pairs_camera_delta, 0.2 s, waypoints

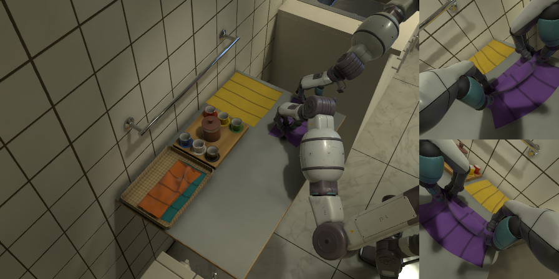R 415 -159 1699, 2 62 78, -92 -30 26, 1, tips 21 49 151, 30 70 154, 6 71 153. L 315 -47 1611, 2 62 79, 71 54 -45, 0, tips 22 -50 152, 30 -68 154, 6 -67 153. Base. Camera 1278, -2 -63 -78

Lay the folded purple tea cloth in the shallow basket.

R: position x=-4 y=-18 z=-28 rotation rx=+0.2 ry=+0.0 rz=+0.0 grip=-1 thumb thumb_x=+1 thumb_y=+6 thumb_z=-2 index index_x=+0 index_y=-5 index_z=-2 middle middle_x=+0 middle_y=-1 middle_z=+0 | L: position x=-4 y=-18 z=-29 rotation rx=-0.5 ry=+0.0 rz=+0.0 thumb thumb_x=+0 thumb_y=-8 thumb_z=-3 index index_x=+0 index_y=+6 index_z=-2 middle middle_x=+0 middle_y=+0 middle_z=+0 | base forward=+0 left=+0 turn_left=+0.0
